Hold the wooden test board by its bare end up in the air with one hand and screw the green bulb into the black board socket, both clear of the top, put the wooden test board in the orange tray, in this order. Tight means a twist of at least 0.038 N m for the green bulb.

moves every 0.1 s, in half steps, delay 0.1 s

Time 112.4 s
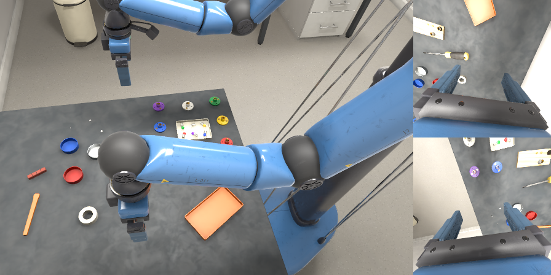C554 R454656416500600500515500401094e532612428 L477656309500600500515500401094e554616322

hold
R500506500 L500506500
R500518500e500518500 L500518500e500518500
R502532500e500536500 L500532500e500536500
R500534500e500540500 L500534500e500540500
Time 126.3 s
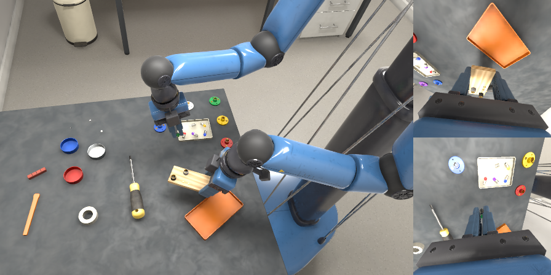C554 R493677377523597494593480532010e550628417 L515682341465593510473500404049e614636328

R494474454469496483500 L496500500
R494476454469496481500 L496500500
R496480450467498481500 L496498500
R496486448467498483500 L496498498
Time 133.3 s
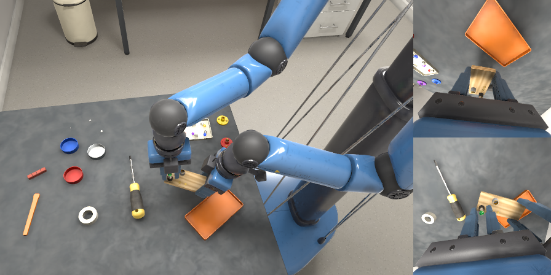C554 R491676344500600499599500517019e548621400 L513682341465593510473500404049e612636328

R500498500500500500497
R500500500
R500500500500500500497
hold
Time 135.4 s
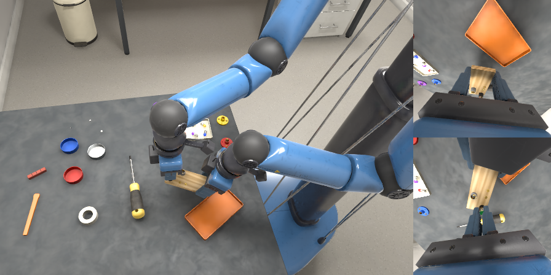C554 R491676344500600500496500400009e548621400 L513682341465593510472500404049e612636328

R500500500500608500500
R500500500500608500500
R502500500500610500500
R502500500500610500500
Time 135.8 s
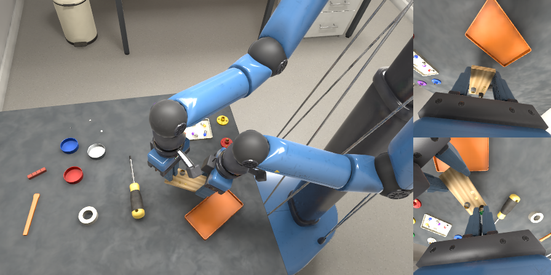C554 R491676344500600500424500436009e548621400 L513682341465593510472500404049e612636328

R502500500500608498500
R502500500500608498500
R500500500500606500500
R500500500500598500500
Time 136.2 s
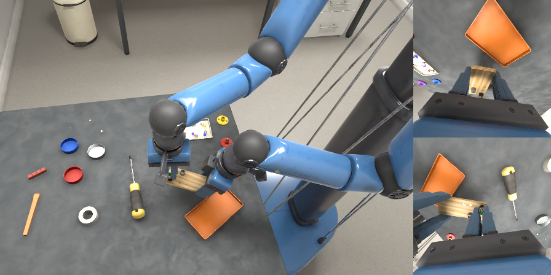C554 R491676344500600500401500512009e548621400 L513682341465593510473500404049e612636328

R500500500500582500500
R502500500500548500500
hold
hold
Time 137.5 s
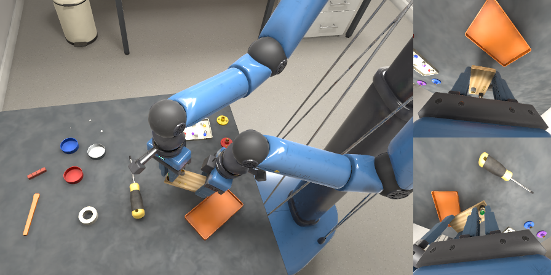C554 R491676344501600500418501558017e548621400 L513682341465593510473500404049e612636328

R500498500500488500500
R500498500500466500500
R500500500500438502500
R500500500500412502500
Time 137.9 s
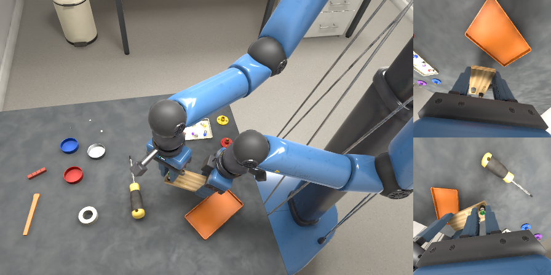C554 R491676344501600500409501542017e548621400 L513682341465593510472500404049e612636328

R500500500500396500500
R500498500500392500500
R500500500500392500500
R500500500500392500500
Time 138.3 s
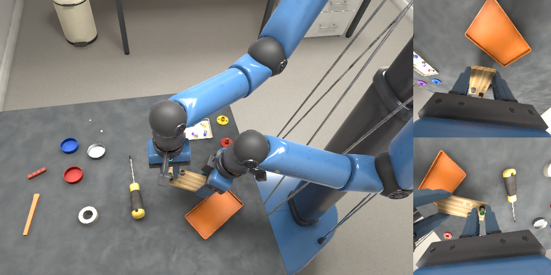C554 R491676344500600500406500466017e548621399 L513682341465593510473500404049e612636328

R500500500500390500500
R502500500500392500500
R502500502500392500500
R500498500500392500500
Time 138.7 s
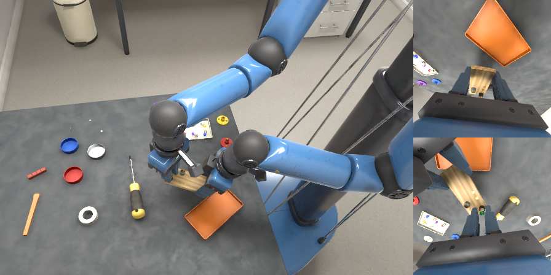C554 R491676344500600500461500408017e548621400 L513682341465593510473500404049e612636328

R500498500500392500500
R500500500500390500500
R500500500500390500500
R500500500500392500500
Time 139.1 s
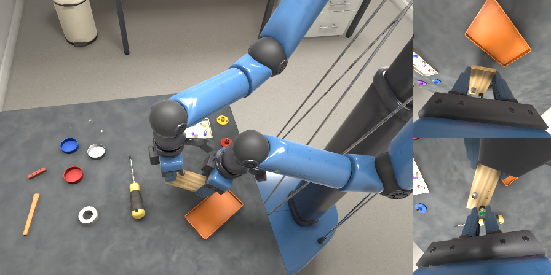C554 R491676344500600500542500409017e548621400 L513682341465593510473500404049e612636328

R500500500500392500500
R500500500500392500500
R500498500500392500500
R500500500500392500500
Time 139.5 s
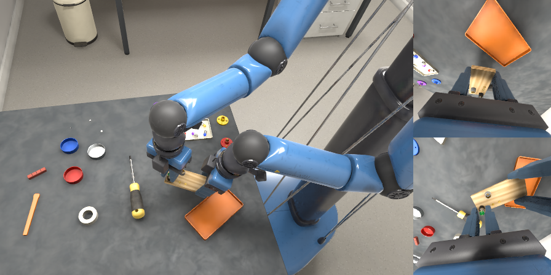C554 R491676344500600500595500469017e548621400 L513682341465593510473500404049e612636328

R500500500500392500500
R500500500500390500500
R502500500500390500500
R502500500498392500500
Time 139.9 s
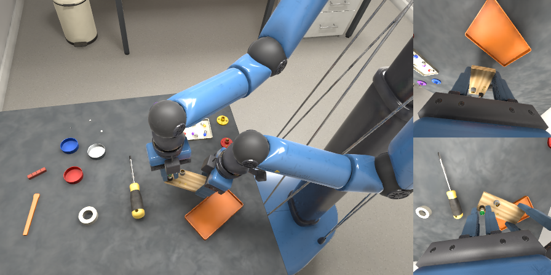C554 R491676344501600500587500549017e548621399 L513682341465593510473500404049e612636328

R500498502498392500500
R500498502500392502500
R500500500500404502500
R500500500500426500500
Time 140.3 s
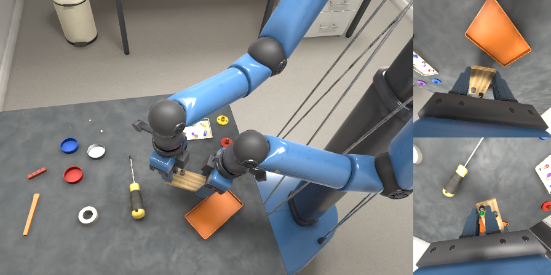C554 R491676344500600500524500597017e548621400 L513682341465593510473500404049e612636328

R500500500500452500500
R500500500500480500500
R500500500500496500500
hold
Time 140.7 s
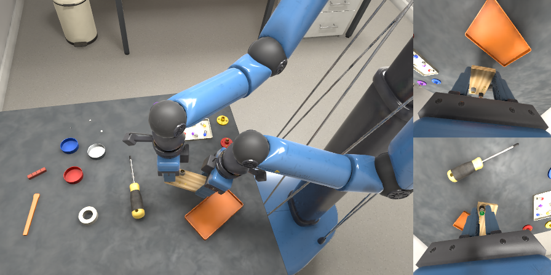C554 R491676344500600500495500600017e548621399 L513682341465593510473500404049e612636328

hold
R502498500500500500497
hold
R500500500
hold
R500500500500500500497
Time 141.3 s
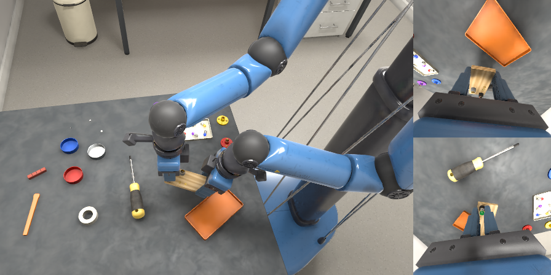C554 R491676344500600500495500600014e548621399 L513682341465593510473500404049e612636328

hold
R500500500500500500497
hold
hold
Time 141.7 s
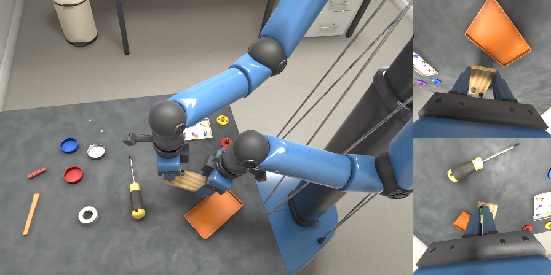C554 R491676344500600500494500600010e548621399 L513682341465593510473500404049e612636328

hold
R500498500500512500500
R500498500500536500500
R500500500500562500500
R500500500500588500500
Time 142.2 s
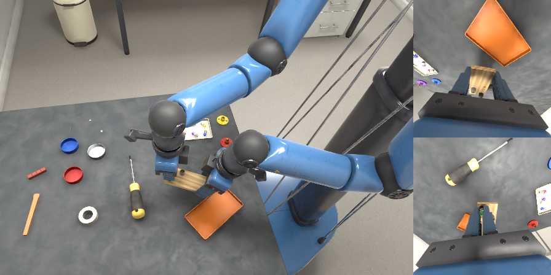C554 R491676344501600500521500598010e548621399 L513682341465593510473500404049e612636328

R500500500500604500500
R500500500500608500500
R500500500500608500500
R500498500500608500500
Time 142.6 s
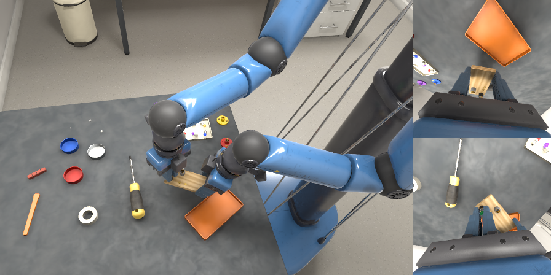C554 R491676344500600499585500553010e548621400 L513682341465593510473500404049e612636328

R500498500500608500500
R502500500500608498500
R502500500500610498500
R500500500502610500500
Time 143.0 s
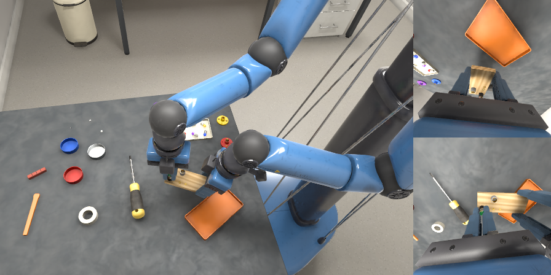C554 R491676344500600499596500473010e548621400 L513682341465593510473500404049e612636328

R500500500502608500500
R500500500500608500500
R500500500500608500500
R500500500500608500500
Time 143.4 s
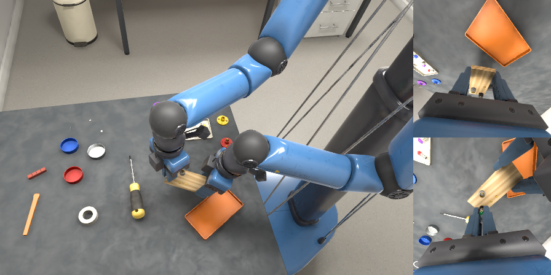C554 R491677344500600500546500411010e548621399 L513682341465593510473500404049e612636328

R502498500500608500500
R502498500500610500500
R502500500500610500500
R500500500498608500500
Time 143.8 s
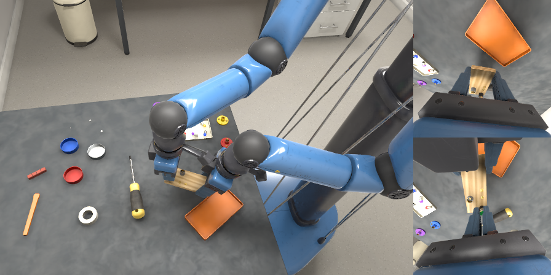C554 R491677344500600501465500406010e548621399 L513682341465593510473500404049e613636328

R500500500498608500500
R500500500500608498500
R500500500500608498500
R500500500500610500500
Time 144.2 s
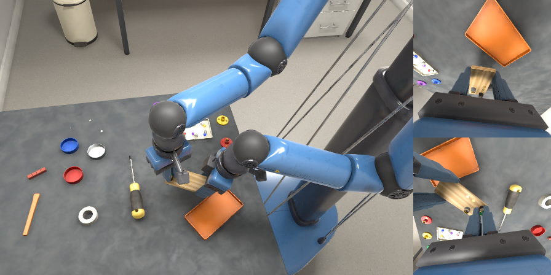C554 R491677344501600500408501461010e548621399 L513682341465593510473500404049e612636328

R500500500500610500500
R502498500500608500500
R502498500500596500500
R500500500500574500500
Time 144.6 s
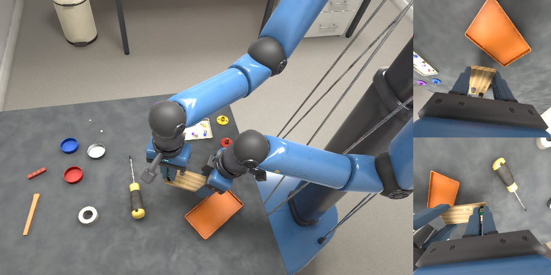C554 R491677344500600500408500539010e548621400 L513682341465593510473500404049e613636328

R500500500500548500500
hold
R500500500500504500500
hold
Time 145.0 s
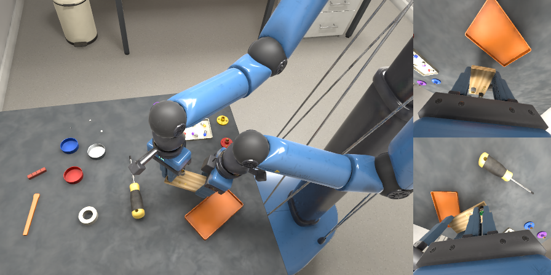C554 R491677344500600500418501558010e548621400 L513682341465593510473500404049e612636328

hold
R500498500500500500508
hold
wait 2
R502500500500488500500
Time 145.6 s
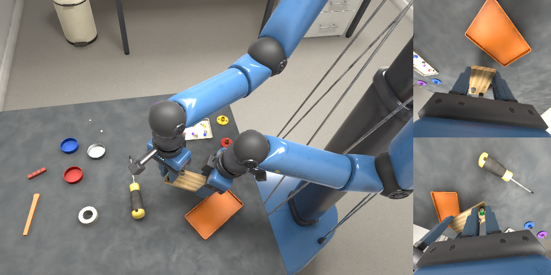C554 R491677344500600500418501558018e548621400 L513682341465593510472500404049e612636328

R502500500500464500500
R500500502500438500500
R500500502500412500500
R500500500500396500500
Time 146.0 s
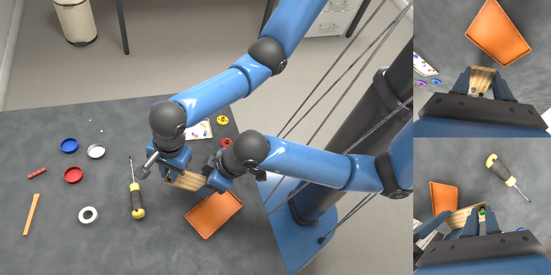C554 R491677344500600500404500526018e548621400 L513682341465593510472500404049e612636328

R500500500500392500500
R500498500500392500500
R500498500500392500500
R500498500498392500500
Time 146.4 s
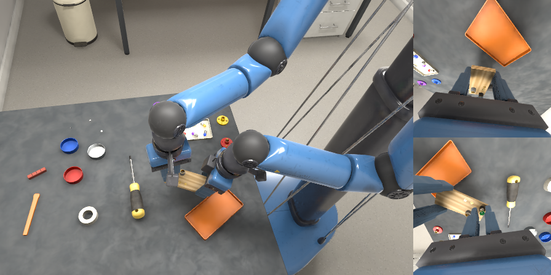C554 R491677344500600500415501447018e548621399 L513682341465593510473500404049e612636328

R500500500498392500500
R500500500500392500500
R502500500500392500500
R502500500500390500500
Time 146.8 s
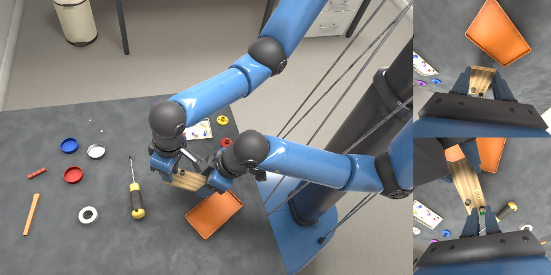C554 R491677344500600500481500402018e548621399 L513682341465593510473500404049e612636328

R500500500500390502500
R500498500500392502500
R500500500500392500500
R500500500500392500500
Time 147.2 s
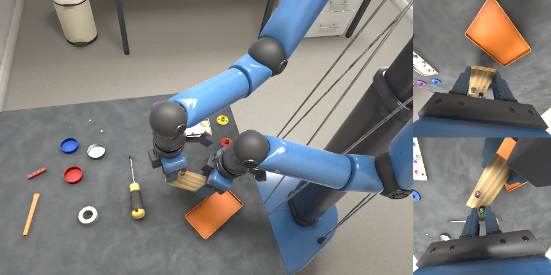C554 R491677344500600500560500420018e548621400 L513682341465593510473500404049e612636328

R500498500500392500500
R502500500500392500500
R500500500500392500500
R500500502500392500500
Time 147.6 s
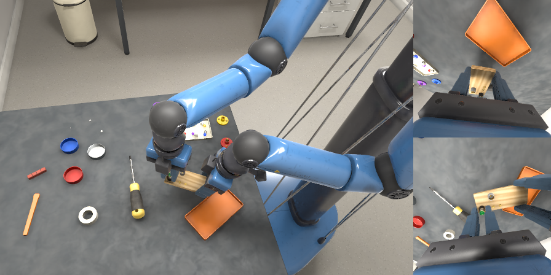C554 R491677344500600500599500489018e548621400 L513682341465593510473500404049e612636328

R500498500500392500500
R500498500500390500500
R500500500500390500500
R500500500500392500500
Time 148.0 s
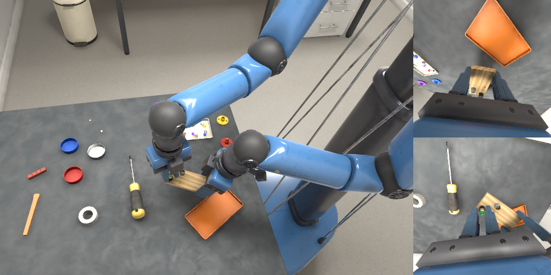C554 R491677344501600500575500566018e548621399 L513682341465593510473500404049e612636328

R500498500498392500500
R502498500498404500500
R500500502500426502500
R500500500500452502500
